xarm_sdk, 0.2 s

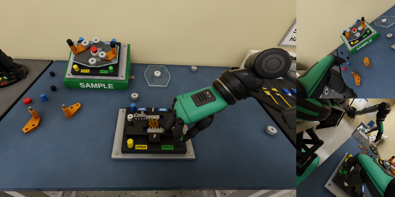R 334 -170 72, -1 8 -100, 10 99 8, 6, tips 15 37 124, 24 56 125, 6 60 125, -10 43 56, -22 42 51. L 497 205 154, 0 0 -100, -99 17 0, 96, tips 15 12 123, 21 -106 124, 4 -106 125, -13 -107 122, -28 -104 102. Base. Head -16 32. Camera 176 -24 379, 69 -23 -69, -26 -96 6
right.set_servo_cartesian([334.3, -169.7, 72.1, 175.3, -1.1, 174.1])
right.set_gripper_position(51)
right.move_thumb(15.2, 37.0, 124.1)
right.move_index(23.6, 55.6, 125.3)
right.move_middle(6.4, 59.8, 125.0)
right.move_ring(-10.4, 43.3, 55.7)
right.move_little(-22.1, 42.1, 50.9)
left.set_servo_cartesian([496.6, 205.3, 153.9, -179.9, 0.0, -99.6])
left.set_gripper_position(850)
left.move_thumb(15.0, 12.1, 123.0)
left.move_index(21.1, -105.7, 124.2)
left.move_middle(3.9, -106.4, 125.5)
left.move_ring(-12.5, -106.9, 121.5)
left.move_little(-28.1, -104.4, 102.2)
base.move(0.0, 0.0, 0.0)
head.move(-15.6, 31.9)

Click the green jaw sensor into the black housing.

right.set_servo_cartesian([333.9, -170.6, 69.1, 175.4, -0.7, 174.6])
right.set_gripper_position(0)
right.move_thumb(17.0, 50.0, 119.8)
right.move_index(22.8, 49.7, 123.2)
right.move_middle(6.1, 52.8, 122.1)
right.move_ring(-10.6, 43.6, 55.4)
right.move_little(-21.8, 42.1, 51.0)
left.set_servo_cartesian([496.7, 205.4, 153.8, -179.9, 0.0, -99.6])
left.move_thumb(15.0, 12.0, 123.1)
left.move_middle(3.9, -106.3, 125.5)
head.move(-15.8, 31.9)
